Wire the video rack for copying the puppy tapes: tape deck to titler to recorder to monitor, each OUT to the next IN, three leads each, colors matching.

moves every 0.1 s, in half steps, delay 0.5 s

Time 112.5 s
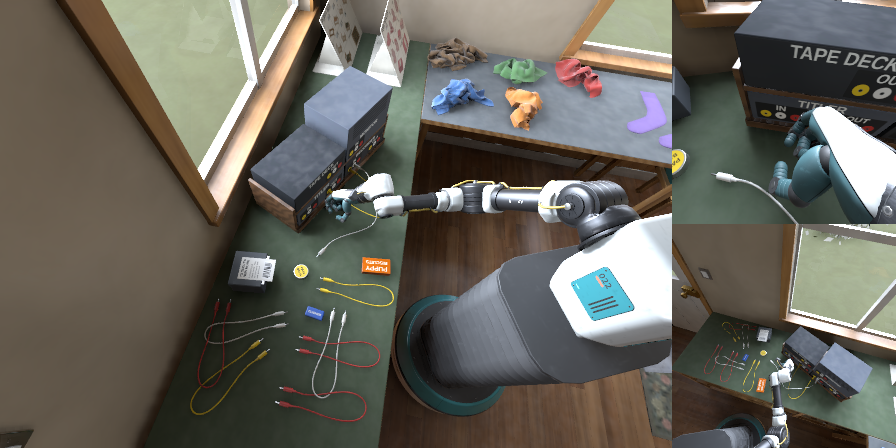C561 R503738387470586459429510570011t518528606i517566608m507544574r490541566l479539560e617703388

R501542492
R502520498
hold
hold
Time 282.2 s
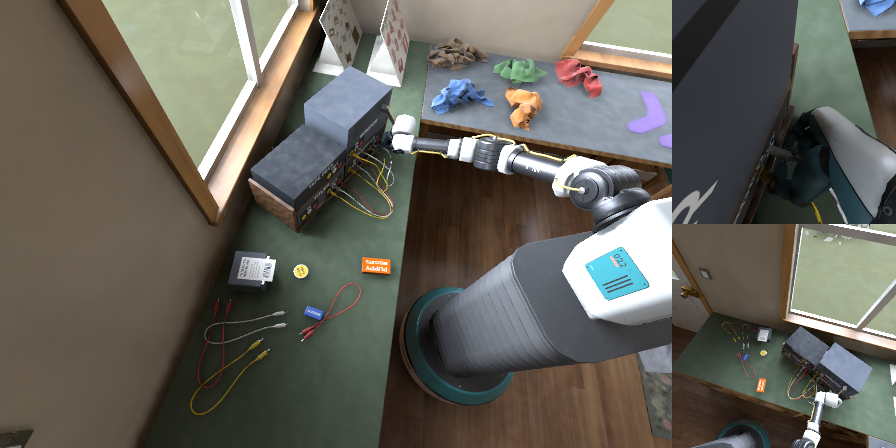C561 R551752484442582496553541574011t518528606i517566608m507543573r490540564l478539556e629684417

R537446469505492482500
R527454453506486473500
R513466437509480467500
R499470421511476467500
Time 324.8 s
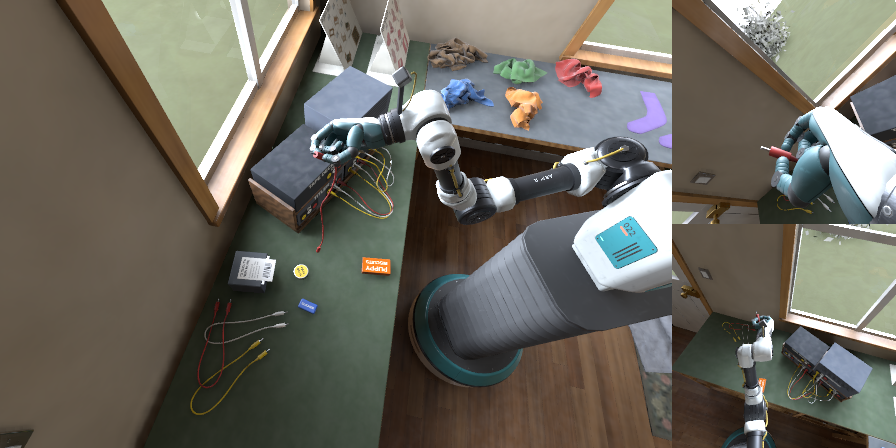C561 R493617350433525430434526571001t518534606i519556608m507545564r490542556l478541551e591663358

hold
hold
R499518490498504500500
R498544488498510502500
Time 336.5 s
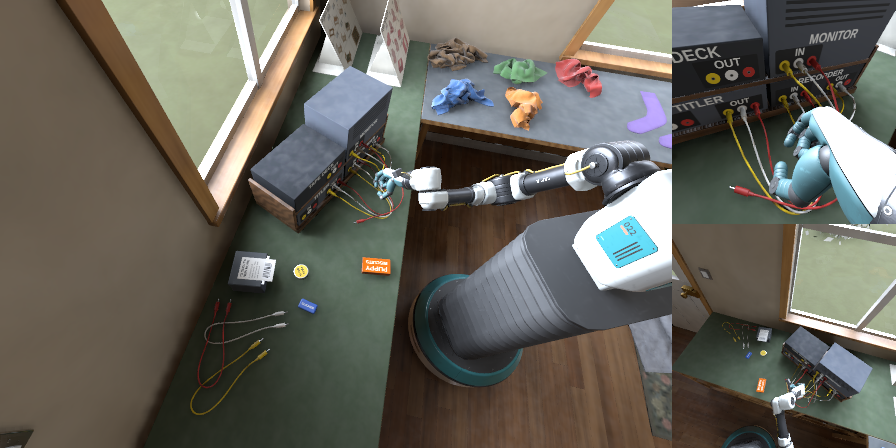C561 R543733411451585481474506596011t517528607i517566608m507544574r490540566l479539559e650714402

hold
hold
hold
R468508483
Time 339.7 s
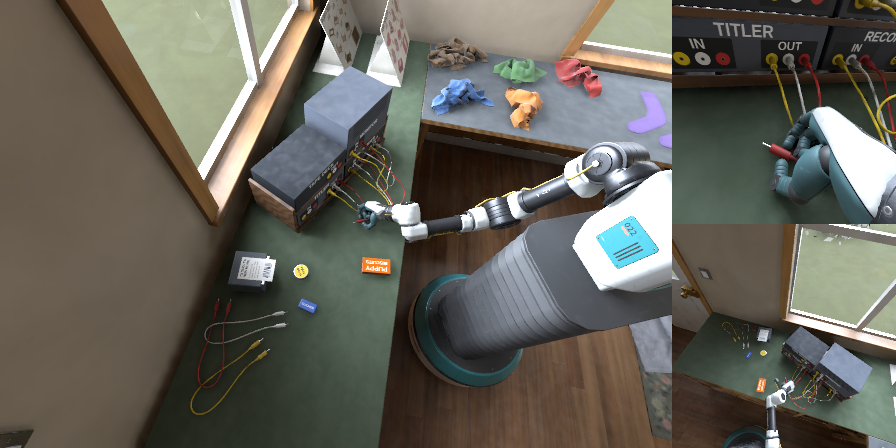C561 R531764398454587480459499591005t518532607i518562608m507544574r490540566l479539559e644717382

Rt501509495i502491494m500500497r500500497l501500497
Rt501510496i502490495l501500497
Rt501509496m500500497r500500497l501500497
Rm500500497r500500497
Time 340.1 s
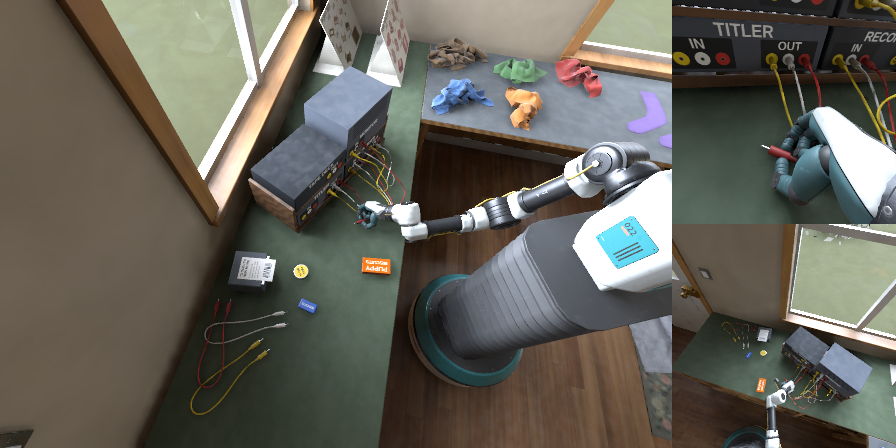C561 R531764398454587480459499591002t518533607i519557609m507544574r490540566l479539559e644717382

Rt501509496i500490495m500500497l500500498
Rm500500497r500500497l500500498
hold
Rt501510495m500500497r500500497l500501498
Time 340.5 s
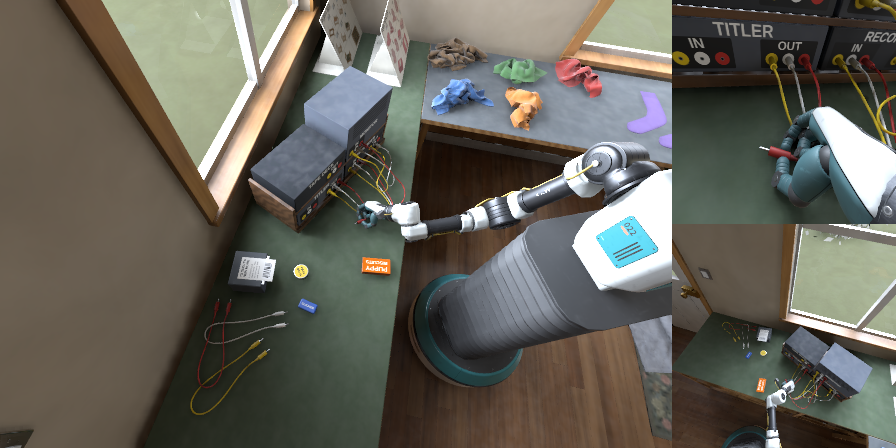C561 R531764398454587480459499591000t518534606i520556608m507544571r490540564l479539557e644717382

hold
Rm500500497r500501497l500501498
R506490497498504502500
R508466499497508506500
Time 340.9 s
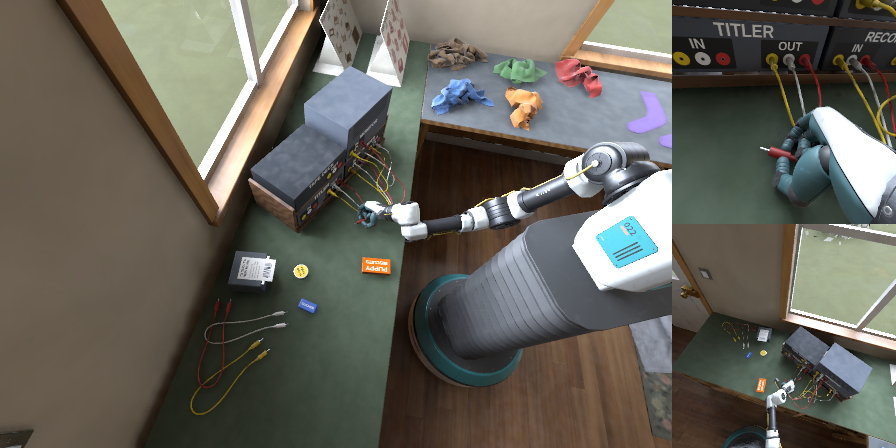C561 R531764398454587480458499591000t517535606i519556608m507544567r490541561l479539554e644717383

R510434499501516510500m500501499r500501498l500501499
R512398504504522513500t501507497i501492496
R514382504509526511500t501506498i501493497r500501498l500501499
R516372504509526509500t501507497i501492496
R516372504509528509500t502508496i502491495
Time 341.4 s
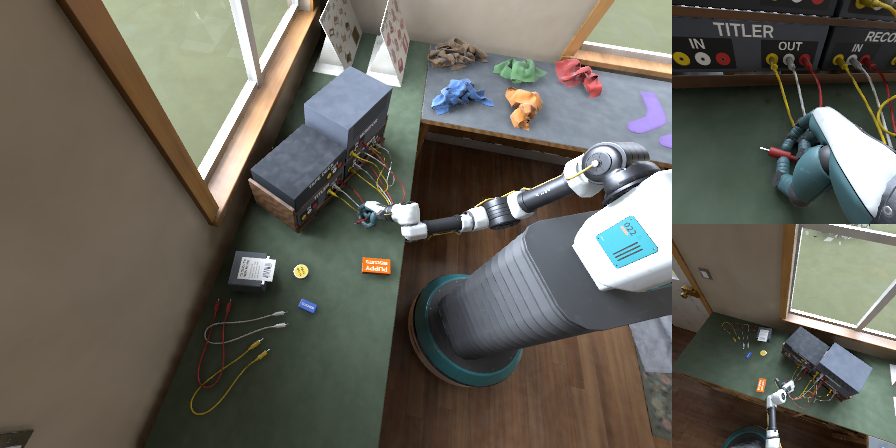C561 R531764398454587480459499591000t517535606i519556608m507544564r490541558l478540552e644717383

R517370506507528511500t502509495i502490494
R520376517506528513500t501510495
R530384532506528517500t501510495
R541402554506528517500
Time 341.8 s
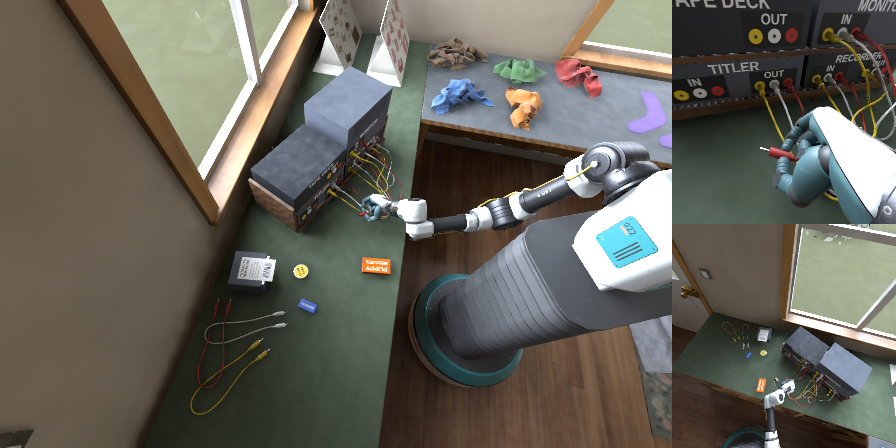C561 R533748399446583488471495596001t517535606i518556609m507545563r490542556l478541551e646718382

R552424574508526515500
R558450589509526509500
R563474598509524505500
R565488602509526505500
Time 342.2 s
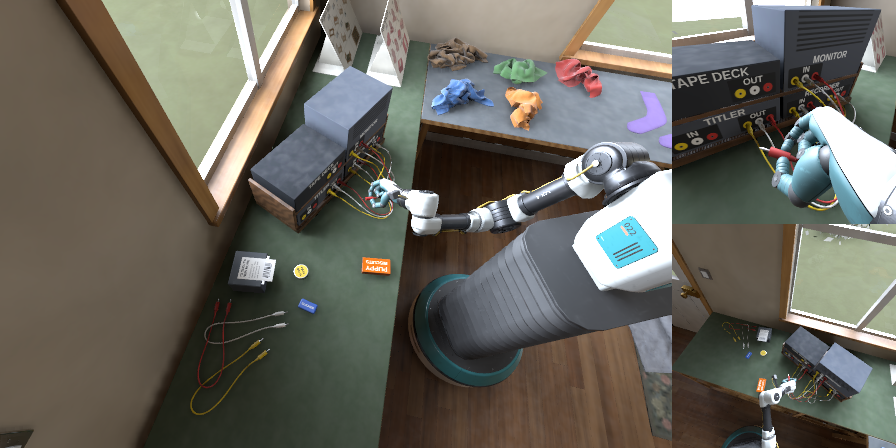C561 R536722402439579504491489599001t517535606i518556609m507545563r490543556l478542550e642717380

R564496602510526503500t502508496i502491495
R565498602508528503500t501505498i501494497
R564496602505532505500t501504498i501495497
R565498600503534505500t501506497i501494496
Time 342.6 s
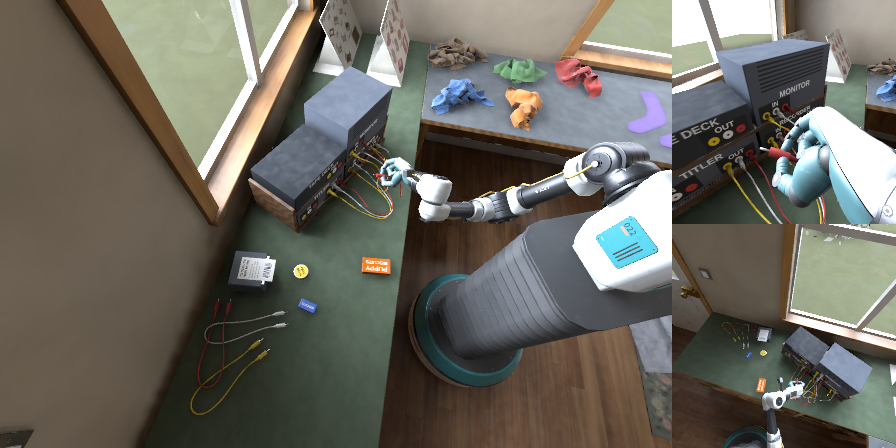C561 R544709415434573516508485599001t517535606i518556609m507545563r490543556l478542550e645716390

R563498600505538505500t501507497i501493496
R563500600506538503500t501508496i502492495
R561504599506538499500t501509496i502491495
R557518599503536496500t501510495i502490494
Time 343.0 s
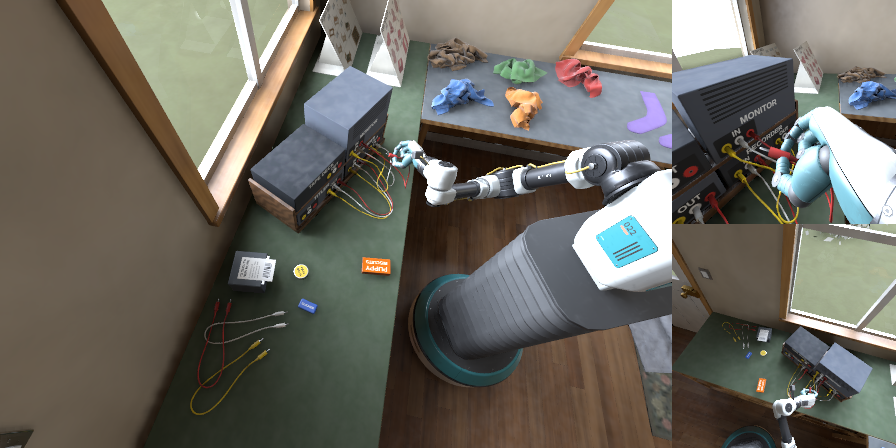C561 R557708436436570532525480595001t517534606i519556609m507545563r490543556l478542550e654710411

R548542592493532493500
R536566574481524493500
R518582545468514496500t502510495
R499584520462504501500
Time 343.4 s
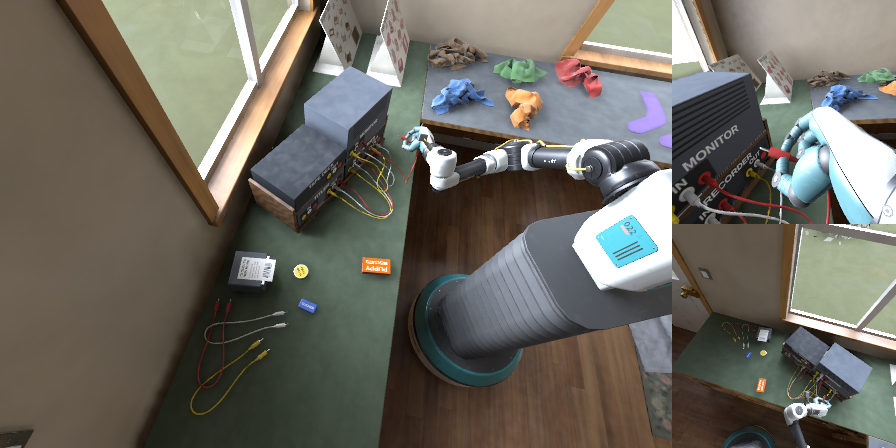C561 R569709456443566548547479586001t517534606i519556608m507545563r490543556l478542550e660696431

R487582508457500504500
R479576507457498506500
R472570510456498508500
R468566516458496510500
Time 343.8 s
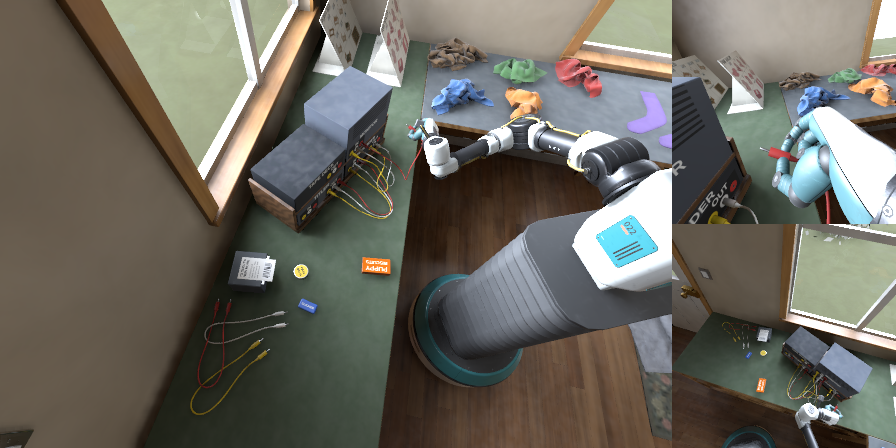C561 R579716474456570556562480575001t517534606i519556608m507545563r490543556l478542550e662682442

R462562523458496512500
R462558525462496515500
R464548525468496514500
R471540520474496513500
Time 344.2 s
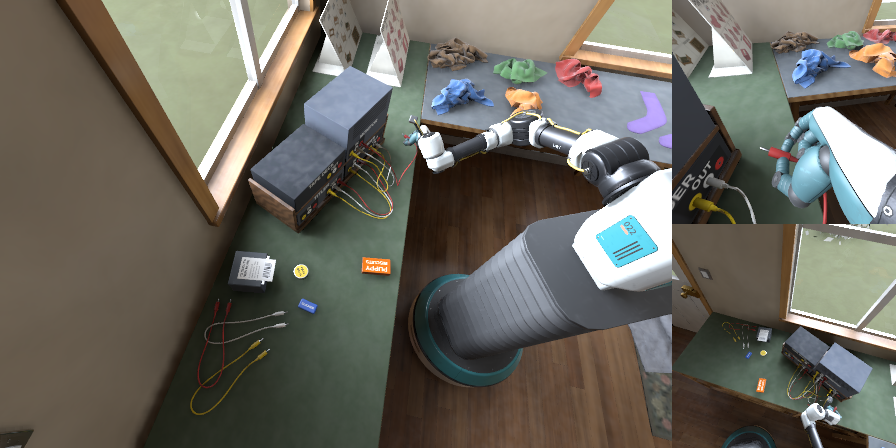C561 R577735477455583533564504577001t517535606i519556608m507545563r490543556l478542550e661680443

R477528517482496510500
R487518508489498507500
R494506503t501509496i502491495
Rt501506498i501494497
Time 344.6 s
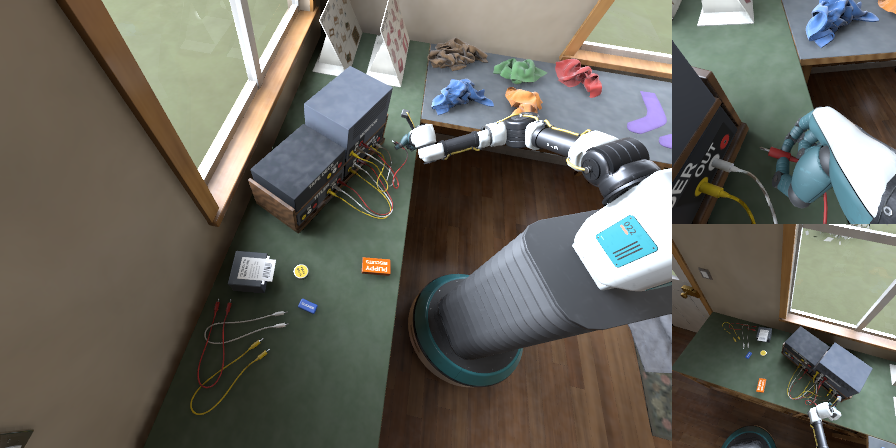C561 R570746480448585512561527574001t517534606i519556608m507545563r490543556l478542550e658682441

Rt501505498i501495497
Rl500500501
Rr500500501
Rm500500501
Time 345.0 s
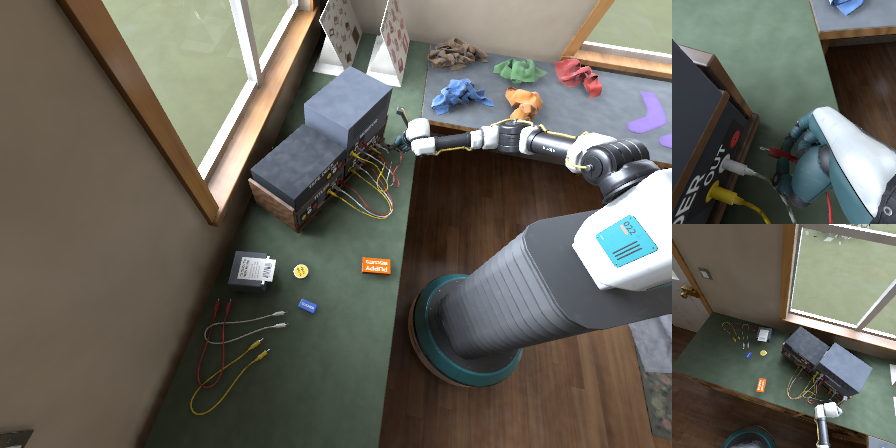C561 R565753484442582500558541571001t517535606i519556608m507545563r490543556l478542550e653686438

hold
hold
R495494503
R488490510
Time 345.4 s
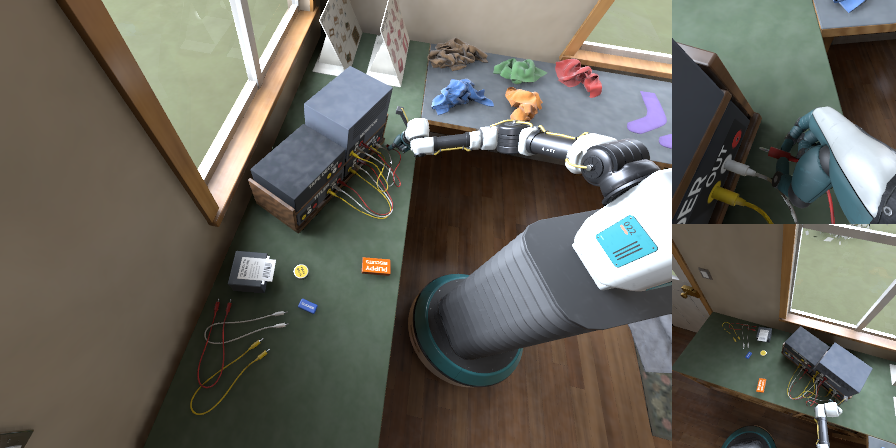C561 R565753484442581499557542571001t517534606i519556609m507545563r490543556l478542551e653686438

R480488515502498500500
R477488519
R480490515
R484492512502500498500
R491496507
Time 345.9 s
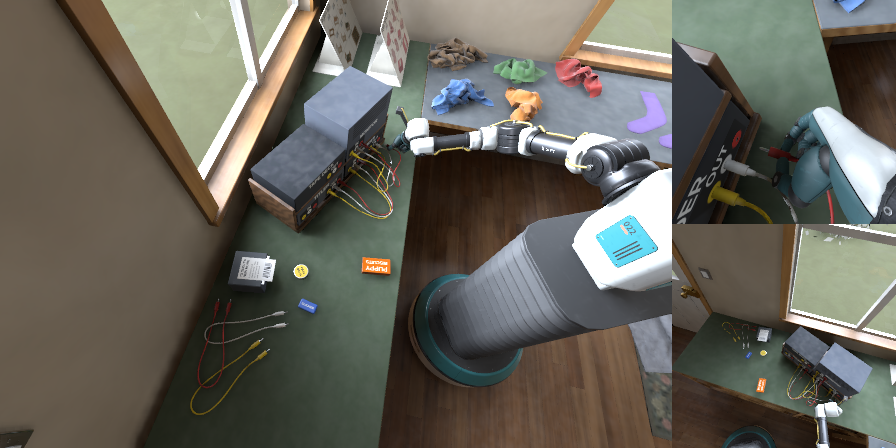C561 R565753484442582499557541571001t517534606i519556608m507545564r490543557l478542551e653686438

R491496505
R495496503
hold
hold
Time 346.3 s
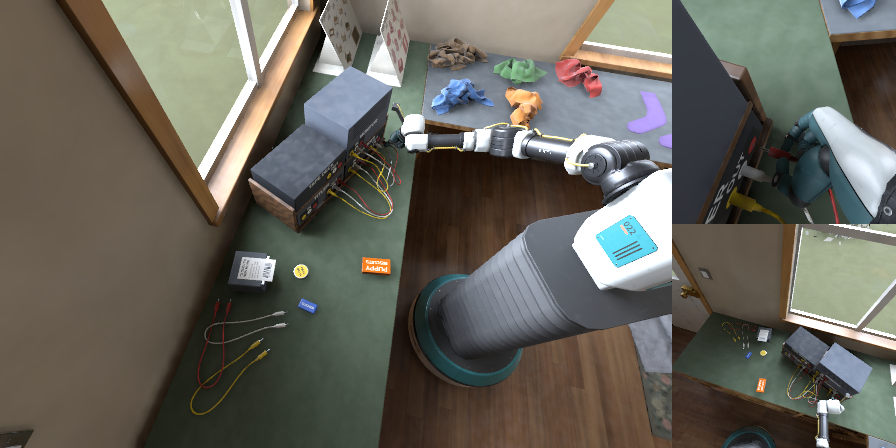C561 R560752488442581499557541571001t517534606i519556608m507545564r490543557l478542551e647688435

hold
R500494500
R498496502
hold
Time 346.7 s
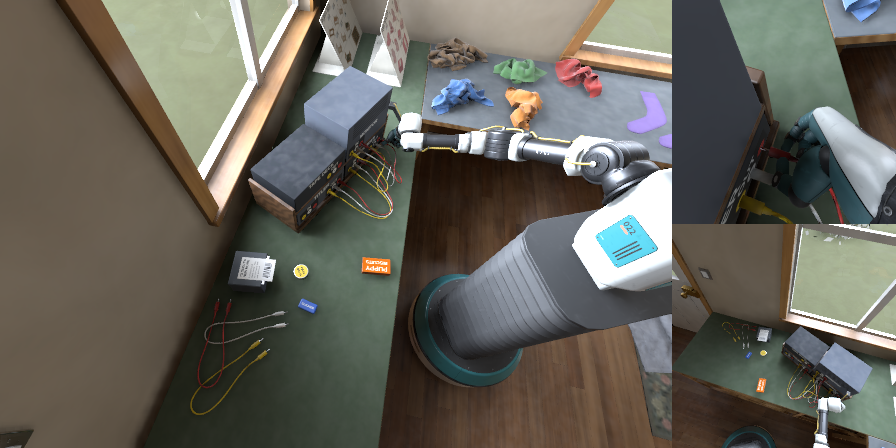C561 R558752489443582500557540572001t517534606i519556608m507545564r490543557l478542551e643689432

R498496500l501500500
Rt502506497i501493497
Rt502507497m500500499r499501499
Rt502508496i501492496
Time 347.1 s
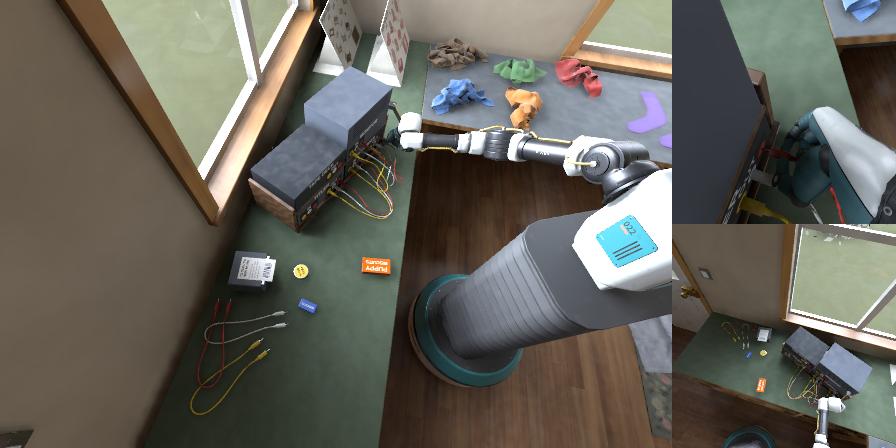C561 R558752489443582500557540572001t517534606i519556608m507545564r490543557l478542551e643689432

Rt502509496i501491495
Rt502510495i502490494
R496494499t503517491i504484490m500500501r500499501
R494494503500502500500t505525483i506477482
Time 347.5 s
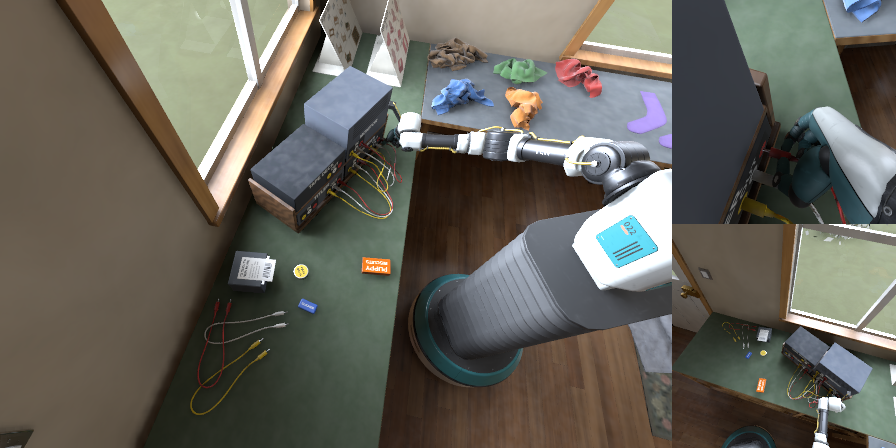C561 R558752490443582500557540572001t517534606i519556608m507545564r490543557l478542551e642689431

R489492505t505528480i506475479
R487492506500504500500i507474479r500501499
R487492504i507474478m500500499
R487492506500502500500
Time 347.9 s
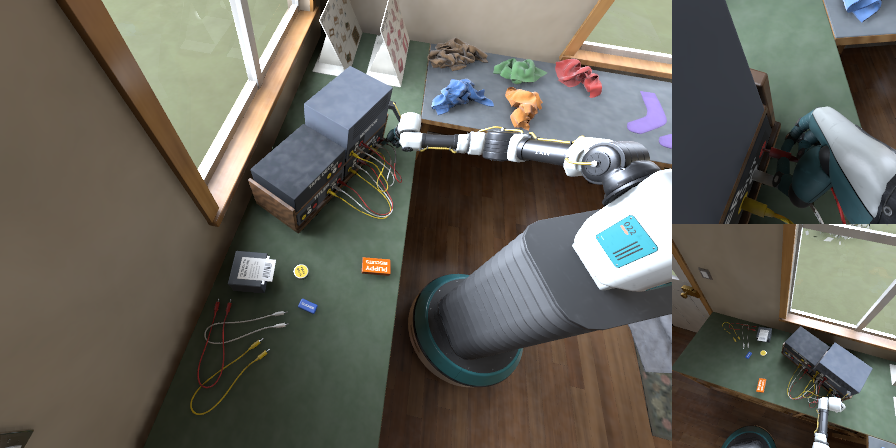C561 R558752490443582500557540572001t517535606i519556608m507545563r489543556l478542551e642689431

R485490508500502500500
R482490510
R483490508500502500500
R487492504
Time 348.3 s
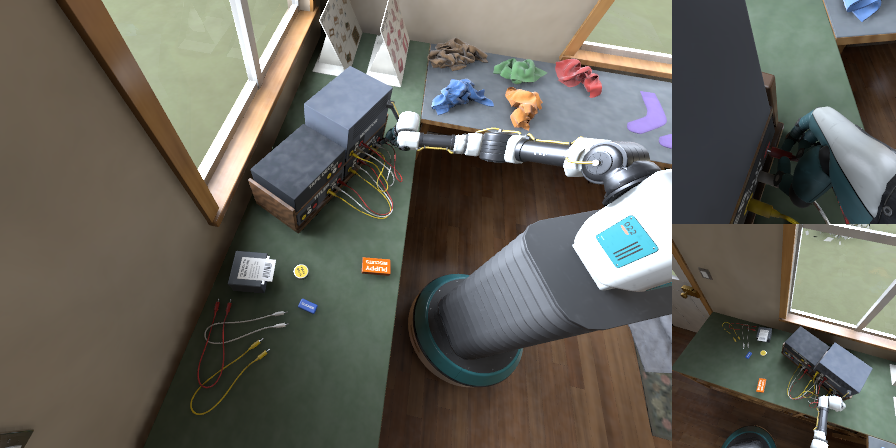C561 R557752490443582501559540570000t516536606i518556609m507545564r490543557l478542551e639689430

hold
hold
R494492503502496502500
R500494500504494503500
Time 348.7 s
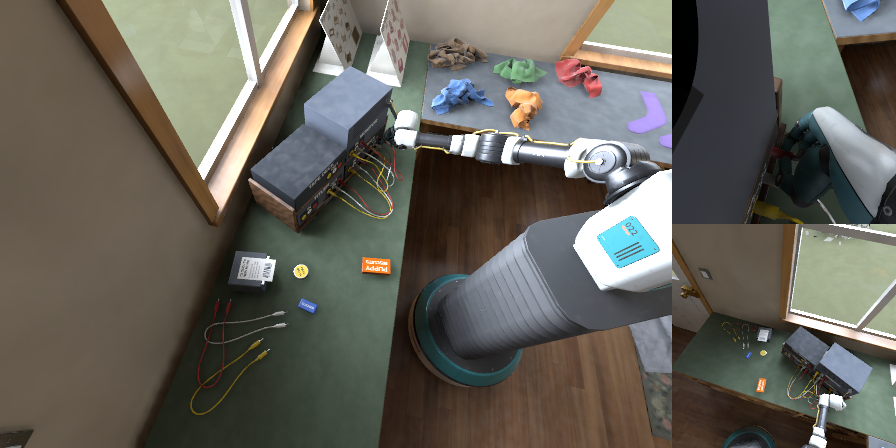C561 R555752491443582501560540569000t514536606i518556609m507545563r490543556l478542551e634689428

R504496499504494503500
R509496495502494502500
hold
hold
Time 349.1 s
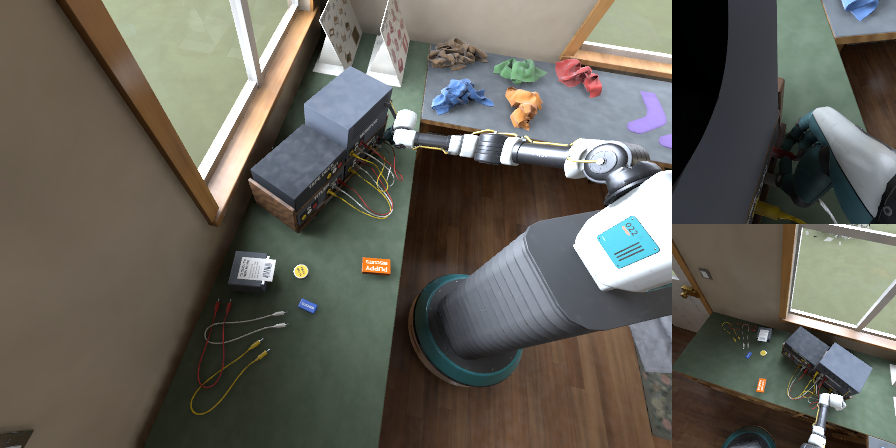C561 R555752491444583501561540569000t514536606i518557609m507545563r490543556l478542551e633689427

hold
Rt504520487i505479485
Rt501507496i502492496
Rt500499500i500501500
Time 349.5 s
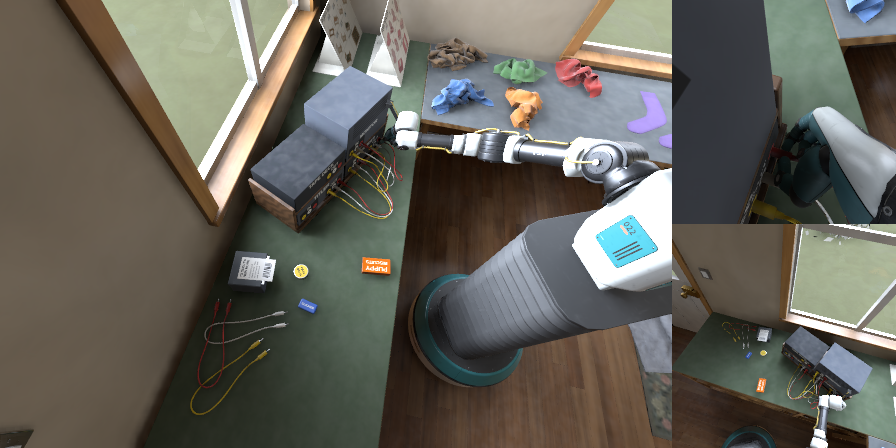C561 R556752491443582500557540572000t516536606i518556609m507545563r490543556l478542551e637689429

Rt500497500i500503500
Rt500495500i499505500
Rt500490501i498510498m500499505r500498503l500499501
Ri499508499m500498507r500499503l501498505
Rt501498500i500504499m500498508r500498506l500499504
Rt501502499m499500506r500499503l500499503
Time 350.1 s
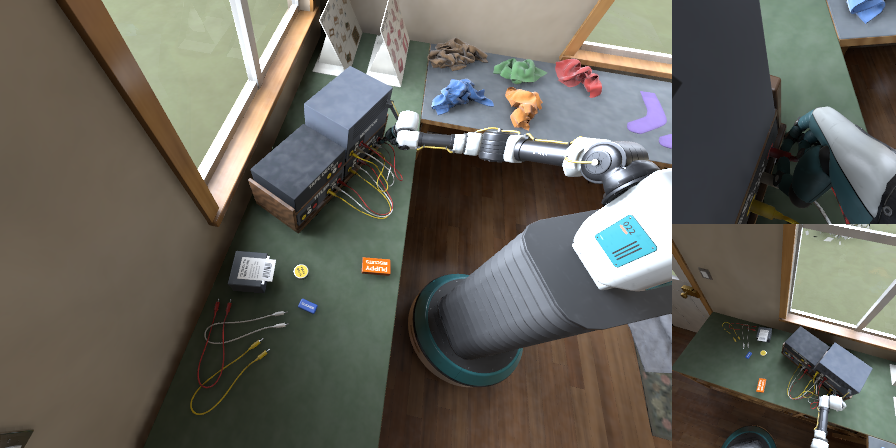C561 R556752491443582500557540572001t516535606i519556609m507545563r490543556l478542551e638689430

Rt501503499i500499500m499501504r500500502l500500502
Rm500501503r500500502
R505494497l501500502
R506490497m500500501r500500502
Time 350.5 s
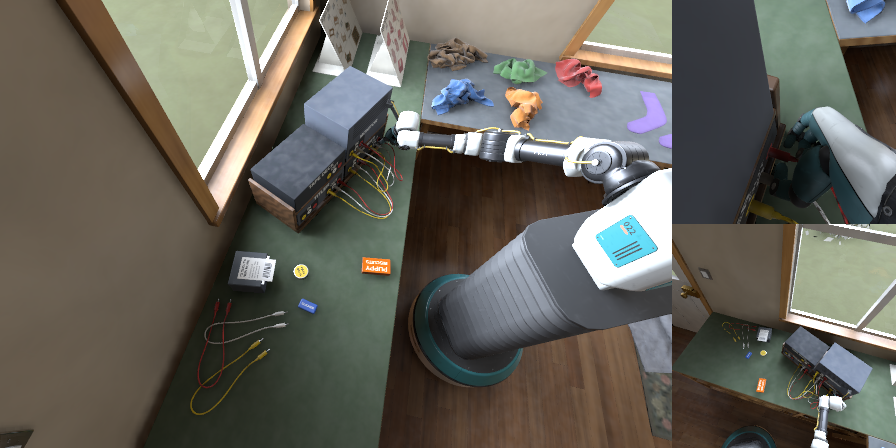C561 R556752491443582500557540572014t516526607i517566608m507543567r490542559l478540553e639689430

R512482498r500500502l500500502
R521470497
R531452484503496492500
R537440469504490484500r500499501l501499501
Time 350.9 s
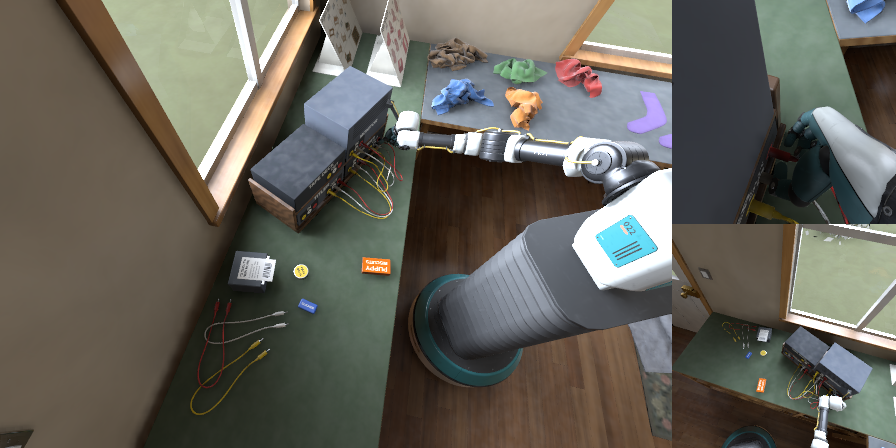C561 R556752491443582500557540572012t517528606i518566608m506543573r490541562l478540557e639689430

R528442457507482477500
R517450454510476473500
R500458454510472473500
R492460454509468477500
